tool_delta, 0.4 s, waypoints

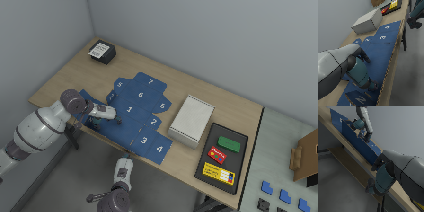R -65 964 273, 14 96 26, 13 -27 95, 17, tips 24 32 133, 26 84 135, 9 54 93. L -179 965 500, 0 100 0, -96 0 -29, 55, tips 21 -6 153, 21 -109 154, 8 -54 93. Base. Camera 987, 7 84 54, 100 -8 0

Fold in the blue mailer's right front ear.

R496512501500500500501t500500500i500499500m499500500 L500501519501500500485t500494501i501502501m500500500 B500500500
